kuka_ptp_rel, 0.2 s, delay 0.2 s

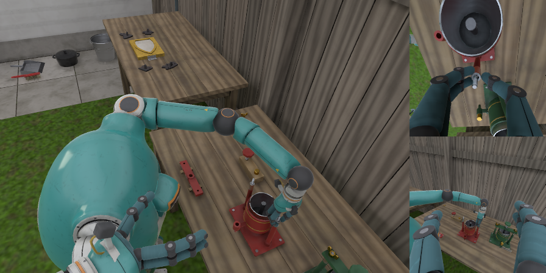R joints 26 76 90 143 -54 83 -63, 186 -252 1336, 77 63 -10, 64 -74 21, 126, tips 0 -75 146, 12 74 147, -12 74 147. L joints 103 17 -77 54 -87 88 67, 540 -50 934, -3 0 -100, 98 18 -3, 12, tips 0 15 146, 12 -14 147, -12 -15 147. Torso joints 468. Base. Camera 205 -512 1794, 9 71 -70, 100 -8 5

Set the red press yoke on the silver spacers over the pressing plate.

R: PTP_REL {A1 0.00, A2 0.07, A3 -0.02, A4 0.03, A5 -0.02, A6 -0.06, A7 0.06}
L: PTP_REL {A1 1.06, A2 6.89, A3 1.02, A4 13.34, A5 -3.21, A6 -4.70, A7 7.47}
L: GRIP(50.5)
L: SET_thumb({thumb_x 0.0, thumb_y 4.3, thumb_z 0.0})
L: SET_index({index_x 0.0, index_y -3.7, index_z 0.0})
L: SET_middle({middle_x 0.0, middle_y -4.0, middle_z 0.0})
